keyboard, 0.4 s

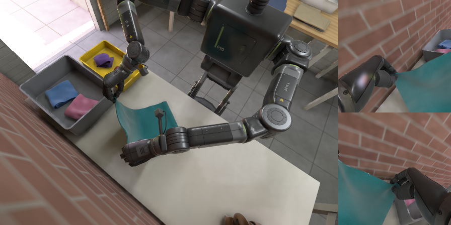R -193 635 357, -12 92 -38, -87 -28 -41, 0, tips 15 50 120, 28 54 125, 4 56 125, -12 50 121, -28 52 109. L -106 634 137, -36 92 16, 87 27 40, 0, tips 15 -48 121, 16 -58 126, 3 -52 124, -12 -49 122, -28 -51 109. Base. Camera 892, 6 90 42, 100 -7 0

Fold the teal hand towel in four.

R> a27 f37 s11 L> a27 f36 s10 j1
